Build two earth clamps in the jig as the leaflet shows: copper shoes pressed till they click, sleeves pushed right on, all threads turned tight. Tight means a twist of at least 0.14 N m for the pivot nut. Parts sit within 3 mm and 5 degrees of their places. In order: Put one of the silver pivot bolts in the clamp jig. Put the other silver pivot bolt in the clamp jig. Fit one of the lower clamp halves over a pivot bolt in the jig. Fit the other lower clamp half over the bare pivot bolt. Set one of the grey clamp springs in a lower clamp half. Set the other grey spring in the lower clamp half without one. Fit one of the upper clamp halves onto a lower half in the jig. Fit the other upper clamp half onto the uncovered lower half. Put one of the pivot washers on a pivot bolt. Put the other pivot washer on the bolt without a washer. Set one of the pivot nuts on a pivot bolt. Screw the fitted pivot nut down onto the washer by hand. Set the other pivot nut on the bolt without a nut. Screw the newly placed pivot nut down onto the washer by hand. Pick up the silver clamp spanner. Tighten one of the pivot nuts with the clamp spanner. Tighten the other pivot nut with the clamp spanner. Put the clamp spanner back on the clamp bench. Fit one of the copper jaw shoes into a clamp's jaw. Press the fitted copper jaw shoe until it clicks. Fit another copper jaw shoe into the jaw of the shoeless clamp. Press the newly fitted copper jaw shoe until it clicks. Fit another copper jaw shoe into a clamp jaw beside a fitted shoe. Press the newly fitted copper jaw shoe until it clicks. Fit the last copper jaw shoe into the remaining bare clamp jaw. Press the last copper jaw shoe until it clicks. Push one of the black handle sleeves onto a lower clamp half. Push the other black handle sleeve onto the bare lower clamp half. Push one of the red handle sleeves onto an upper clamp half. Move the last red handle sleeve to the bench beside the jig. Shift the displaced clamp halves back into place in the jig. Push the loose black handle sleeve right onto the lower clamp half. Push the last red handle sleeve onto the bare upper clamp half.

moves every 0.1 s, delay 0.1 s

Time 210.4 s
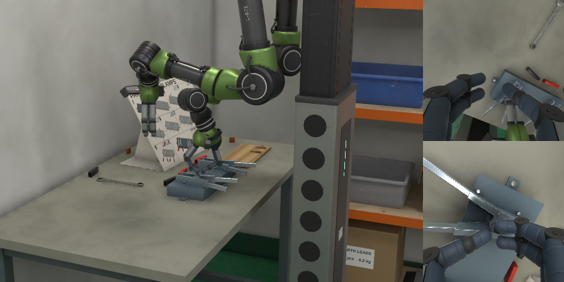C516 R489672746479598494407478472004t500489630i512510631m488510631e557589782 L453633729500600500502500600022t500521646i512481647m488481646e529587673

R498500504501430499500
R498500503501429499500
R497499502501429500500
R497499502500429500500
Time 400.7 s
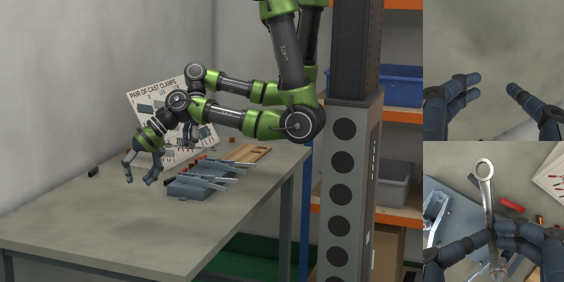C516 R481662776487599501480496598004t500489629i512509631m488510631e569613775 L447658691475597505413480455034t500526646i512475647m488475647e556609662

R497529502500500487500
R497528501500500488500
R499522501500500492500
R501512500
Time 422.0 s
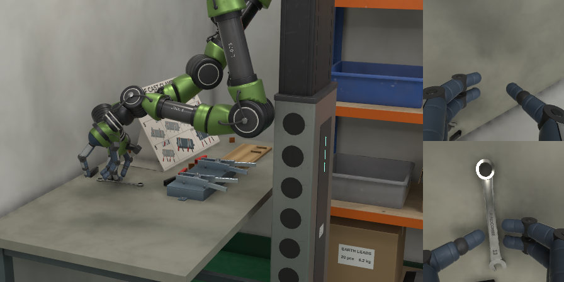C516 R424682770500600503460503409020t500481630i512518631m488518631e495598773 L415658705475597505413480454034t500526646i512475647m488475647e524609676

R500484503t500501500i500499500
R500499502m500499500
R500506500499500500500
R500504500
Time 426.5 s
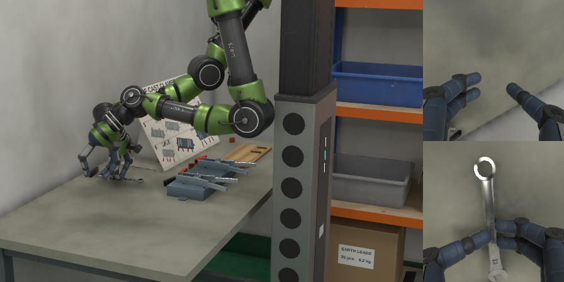C516 R424684770500600501459501409004t500489629i512510631m488510631e495599774 L415658705475597505413480454034t500526646i512475647m488475647e524609676

R501493501501500500500
Rt500510493i500491495m500491495
R501498500
Rt500511493m500490495
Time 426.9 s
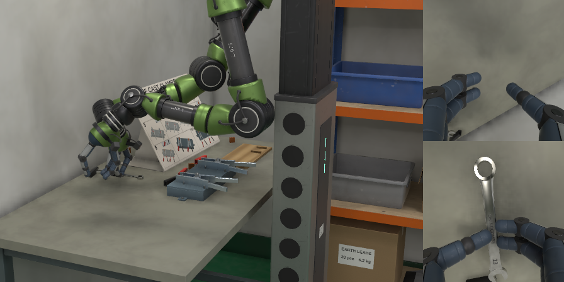C516 R424682770500600502459502409004t500489628i512510631m488510631e496599774 L415658705475597505413480454034t500526646i512475647m488475647e524609676

Rt500512492i500490494m500490494
R502498501499501501500
R503490501498504504500
R506482502497508508500t500513491i500489493m500489493
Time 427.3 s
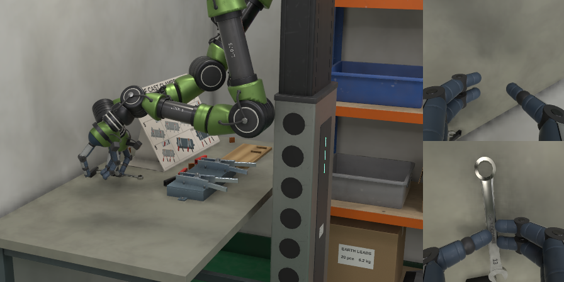C516 R424682770500600502458501409004t500490628i512510631m488510631e497600775 L415658705475597505413480454034t500526646i512475647m488475647e524609676

R511476504495515512500
R517476505493522515500
R520485505492528516500t500514490i500487492m500487492
R521494504490531516500
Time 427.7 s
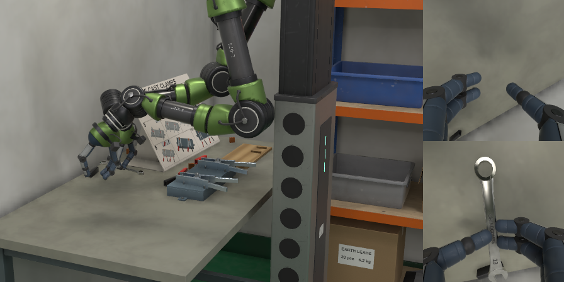C516 R428674771483598497440487421004t500490628i512510631m488510631e511607779 L415658705475597505413480455034t500526646i512475647m488475647e524609676

R521500503489533514500t500515489
R522502501489535512500
R522500499488536509500t500516488i500486491m500486491
R522499499488537507500
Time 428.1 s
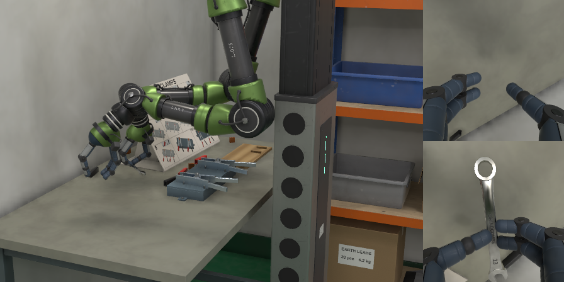C516 R434675771467594495420470449004t500490628i512510631m488510631e524611783 L415658705475597505413480455034t500526646i512475647m488475647e524609676

R522497500488538504500
R522496500488538502500t500517487i500485490m500485490
R522494501488539500500
R523493502489539498500
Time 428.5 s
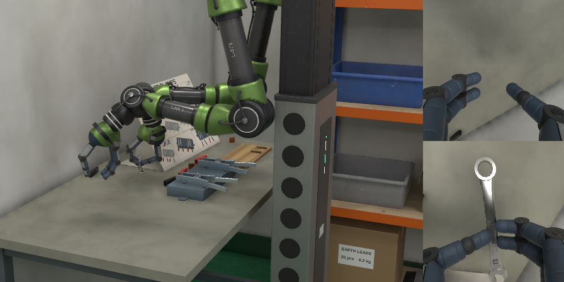C516 R441674771461592499408461493004t500490628i512510631m488510631e533613786 L415658705475597505413480455034t500526646i512475647m488475647e524609676

R523493504489539496500t500518486i500484489m500484489
R524492507490539494500
R525492511490539492500t500519485i500483489m500483489
R525491513491539491500
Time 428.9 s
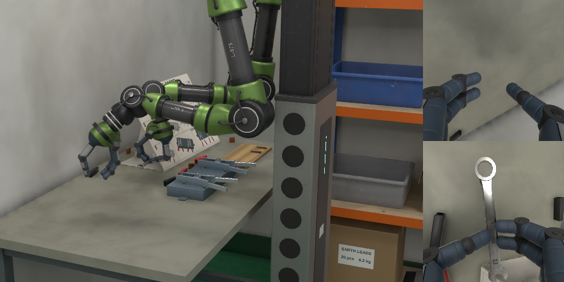C516 R449671772466594504415467540004t500490628i512510631m488510631e539613787 L415658705475597505413480455034t500526646i512475647m488475647e524609676

R525492515492538489500
R526493517493538488500t500520484i500482488m500482488
R526494519494537488500
R526495520495537489500
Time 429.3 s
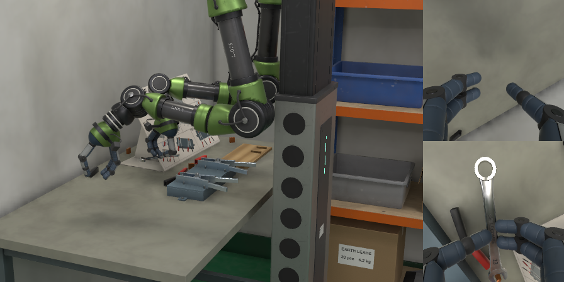C516 R458669778481598507438482577004t500490628i512510631m488510631e544614788 L415658705475597505413480455034t500526646i512475647m488475647e524609676

R527497519496536490500
R527499519496536491500
R527502519497536493500
R527504518498535495500
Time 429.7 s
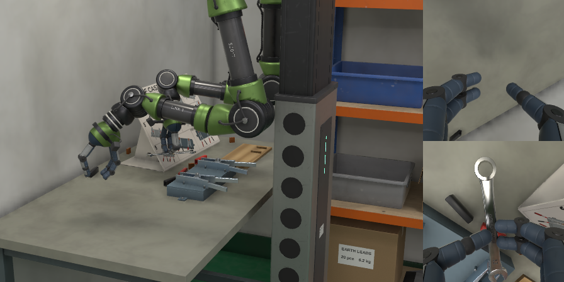C516 R467668784495600507475492597004t500490628i512510631m488510631e552613786 L415658705475597505413480455034t500526646i512475647m488475647e524609676

R527506517499535498500
R526507516499535499500
R524506514499533500500
R521505511499529501500
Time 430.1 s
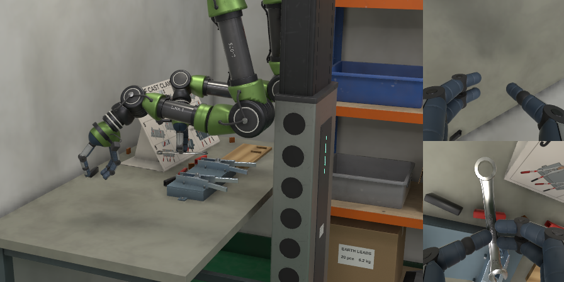C516 R477671791502600505521495598004t500490628i512510631m488510631e563612783 L415658705475597505413480455034t500526646i512475647m488475647e524609676

R515505507500521501500
R509506504501513501500
R504505501
hold
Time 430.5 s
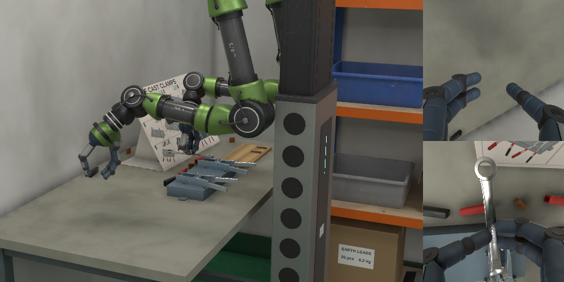C516 R481672792502600504539495592004t500490628i512510631m488510631e569610780 L415658705475597505413480455034t500526646i512475647m488475647e524609676

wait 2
R501499500
hold
R501500499500499500500
R502501497501496500500
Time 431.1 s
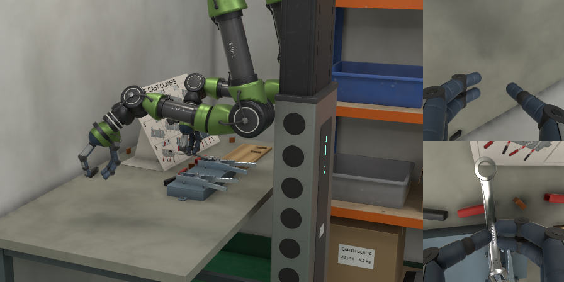C516 R481673792502600505540495592004t500490628i512510631m488510631e569610780 L415658705475597505413480455034t500526646i512475647m488475647e524609676

R503502495503494499500
R503502495504493499500
R503502495503495499500
R504501497
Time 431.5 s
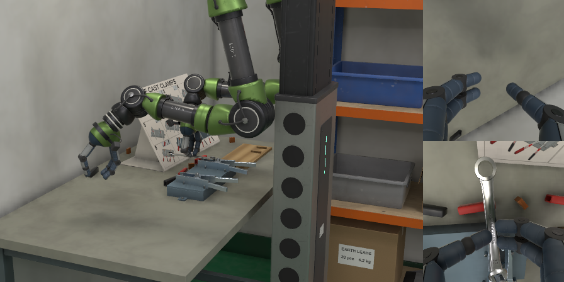C516 R481674791502600509533491594004t500490628i512510631m488510631e569610781 L415658705475597505413480455034t500526646i512475647m488475647e524609676

R506500498
R507499499500499500500
R508499499
R508500500
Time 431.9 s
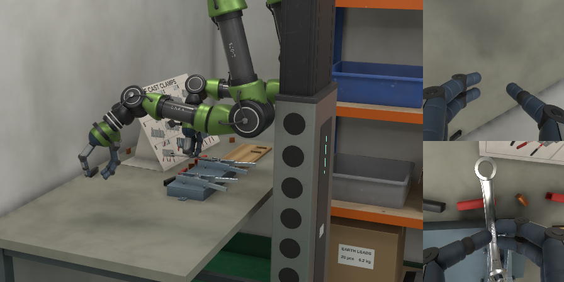C516 R483674790502600509532491594004t500490628i512510631m488510631e571609781 L415658705475597505413480455034t500526646i512475647m488475647e524609676

R507500500
R506500500
R504500500
hold
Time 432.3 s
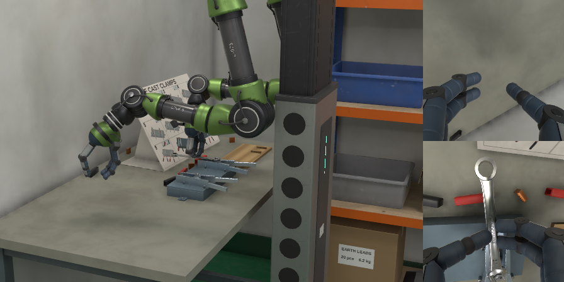C516 R485674790502600509532491594004t500490628i512510631m488510631e573609780 L415658705475597505413480455034t500526646i512475647m488475647e524609676

hold
R502500503500504500500
R503501506500509500500
R505501511500516500500
R507500514500521500500i500481487m500481487
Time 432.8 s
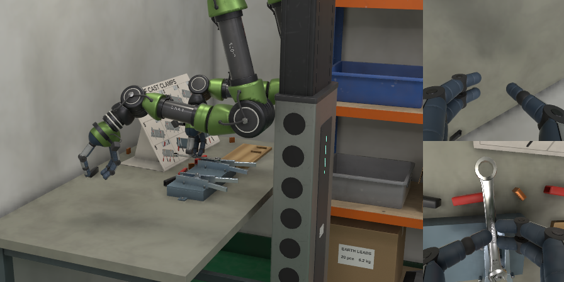C516 R486674791503600509538491592003t500490628i512510631m488510631e574609779 L415658705475597505413480454034t500526646i512475647m488475647e524609676

R508500514500521500500
R507499511500517500500
R505500507501511500500
hold
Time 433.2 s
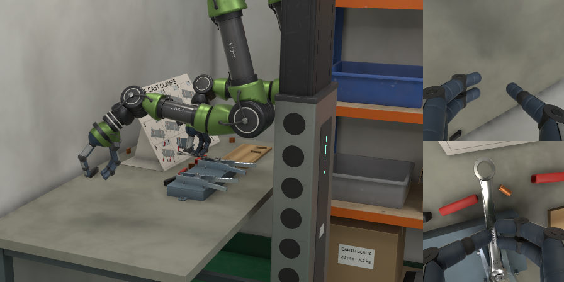C516 R488674795505600507558491581003t500490628i512510631m488510631e576607776 L415658705475597505413480454034t500526646i512475647m488475647e524609676

hold
R502499502
hold
hold
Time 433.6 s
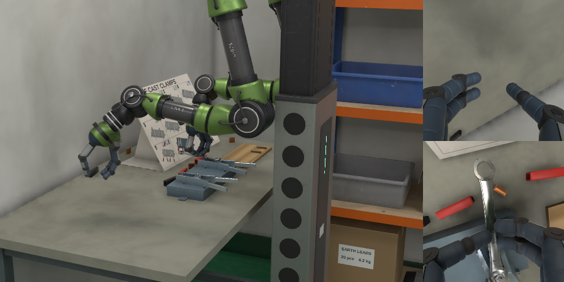C516 R488674795505600508559491580003t500490628i512510632m488510631e576607776 L415658705475597505413480454034t500526646i512475647m488475647e524609676

R503500503500503500500
R504500504500506500500
R506500507500511500500
R508500509500515500500
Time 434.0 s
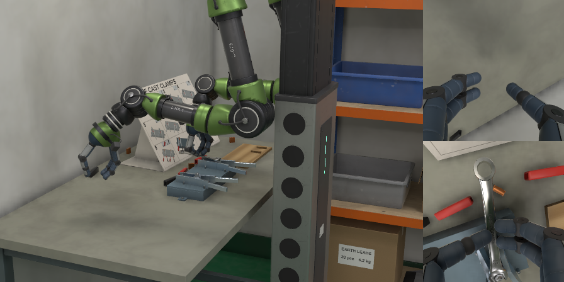C516 R489674796505600507562491578003t500490628i512510632m488510631e577607775 L415658705475597505413480454034t500526646i512475647m488475647e524609676

R509500509500515500500
R508499507500512500500
R505499505
R504500503501504500500
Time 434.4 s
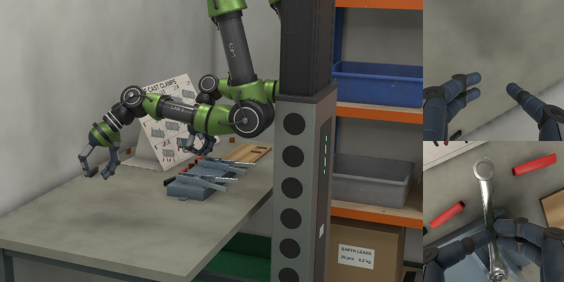C516 R491674798506600506573491568003t500490628i512509631m488510631e578606772 L415658705475597505413480454034t500526646i512475647m488475647e524609676

hold
hold
hold
R503500503500503500500
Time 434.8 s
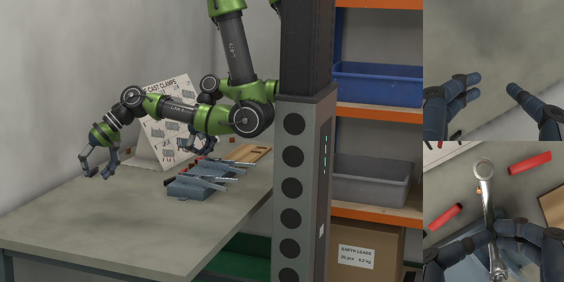C516 R491674799507600507575491566003t500490628i512509632m488510631e579606772 L415658705475597505413480454034t500526646i512475647m488475647e524609676

R505500504500506500500
R508500506500511500500t500520485i500482485
R510500508500515500500
R510500508500515500500
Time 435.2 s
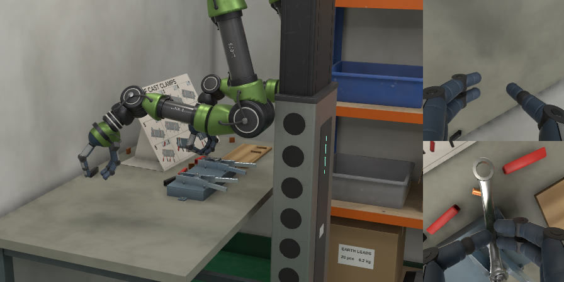C516 R493675800507600505582491556003t500490628i512509632m488510631e580605771 L415658705475597505413480454034t500526646i512475647m488475647e524609676

R509499506500512500500
R507499504500508500500
hold
hold
